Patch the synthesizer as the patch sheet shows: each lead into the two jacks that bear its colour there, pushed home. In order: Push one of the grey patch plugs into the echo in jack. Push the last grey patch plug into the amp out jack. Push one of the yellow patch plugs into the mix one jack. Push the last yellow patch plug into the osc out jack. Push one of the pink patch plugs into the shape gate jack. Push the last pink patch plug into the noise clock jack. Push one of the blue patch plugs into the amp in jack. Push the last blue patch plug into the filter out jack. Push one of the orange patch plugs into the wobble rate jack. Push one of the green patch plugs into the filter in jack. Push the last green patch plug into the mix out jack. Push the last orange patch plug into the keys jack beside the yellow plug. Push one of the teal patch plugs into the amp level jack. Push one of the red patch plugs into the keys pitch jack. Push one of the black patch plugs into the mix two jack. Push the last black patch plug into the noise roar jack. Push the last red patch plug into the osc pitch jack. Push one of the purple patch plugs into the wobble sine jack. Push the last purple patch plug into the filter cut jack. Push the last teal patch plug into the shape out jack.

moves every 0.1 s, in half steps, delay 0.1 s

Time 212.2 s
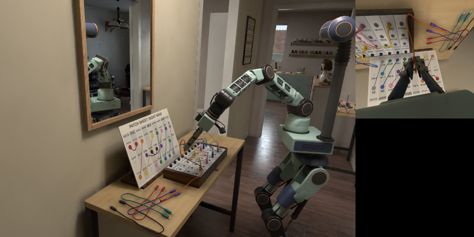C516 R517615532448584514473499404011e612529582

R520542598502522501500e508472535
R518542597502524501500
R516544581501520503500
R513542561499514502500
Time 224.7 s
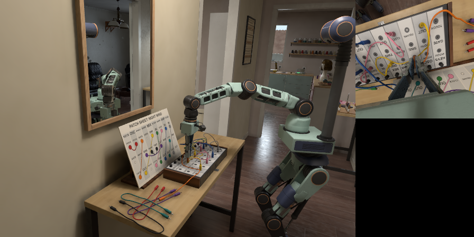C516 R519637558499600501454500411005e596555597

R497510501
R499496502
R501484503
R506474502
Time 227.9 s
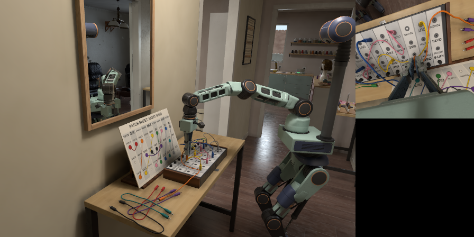C516 R518634559500600501454501411005e596554596

R500508500
R500512500
R500512500
R500514500
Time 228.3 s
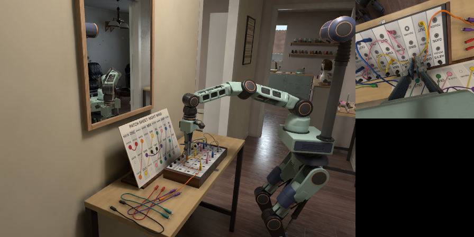C516 R518634559500600501454500411005e596554596

hold
hold
R506504500
R510496502
R510494502
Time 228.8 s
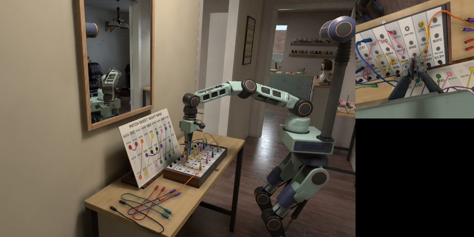C516 R519634559500600501454501411005e597552597

hold
R498502499
R498508499
R500512500
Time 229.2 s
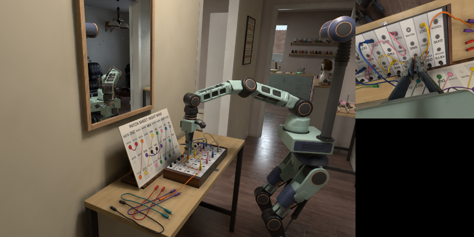C516 R519634559500600501454501411005e597552597

R500512500
R499514502
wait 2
R500504500
R502496501e500500506
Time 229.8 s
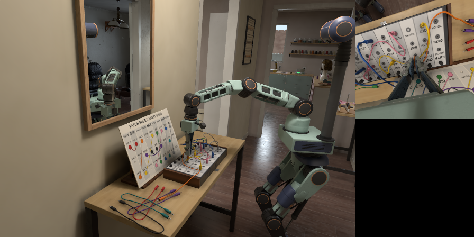C516 R519634559500600501454500411005e597552598

R503494499
R503496497
R502502494
R501508498
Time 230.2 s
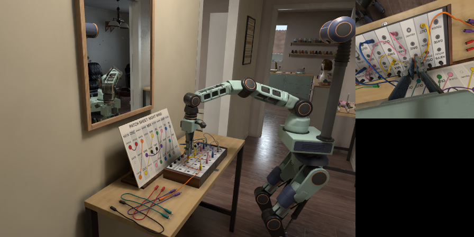C516 R520634558500600501454501411005e597552598

R500510500
R500512500
hold
hold
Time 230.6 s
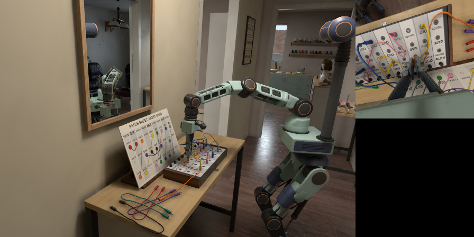C516 R519635558500600501454501411005e597552598

R500506500
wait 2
R498506499
R494506498
R496508499
